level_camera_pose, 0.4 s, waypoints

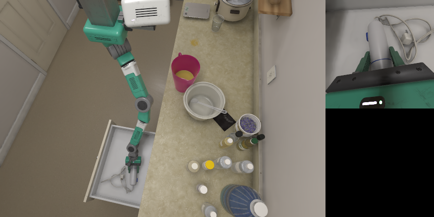R -274 1362 25, -7 69 -72, -100 -10 1, 53. Base. Camera 2014, -4 93 36, 100 4 0
R431840256493569428400490501053 B500500500

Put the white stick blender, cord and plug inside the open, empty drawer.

R431842256493569428400490500043
